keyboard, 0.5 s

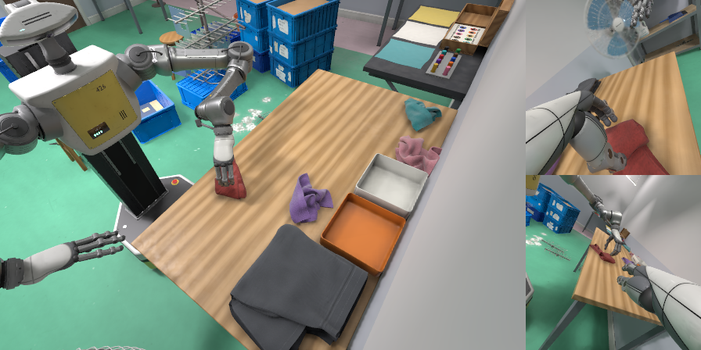R -518 681 266, 18 98 12, 81 -21 55, 39, tips 30 105 101, 29 155 104, 5 166 110, -18 153 110. L -187 738 601, 1 100 -9, -5 9 99, 58, tips 13 -14 134, 25 -87 135, 7 -88 135, -11 -89 131. Base. Camera 1601, -5 78 63, 100 7 0

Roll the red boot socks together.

L> a7 f4 s20 i3 e4 z5 thumb 0 2 0 index 0 -2 0 middle 0 -2 0 ring 0 -1 0
